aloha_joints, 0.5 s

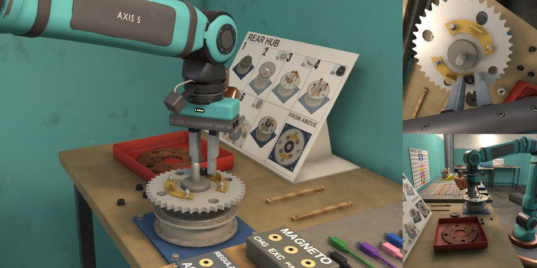R joints -22 -5 108 0 76 -20, 563 202 106, 0 0 -100, -67 74 0, 18. Base. Camera 180 -513 438, 44 84 -32, 89 -46 0
[-0.383, -0.084, 1.891, 0.001, 1.333, -0.348, 0.17, 0.000, 0.000, 0.000]

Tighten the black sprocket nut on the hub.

[-0.385, -0.084, 1.892, -0.002, 1.332, -1.597, 0.17, 0.000, 0.000, 0.000]
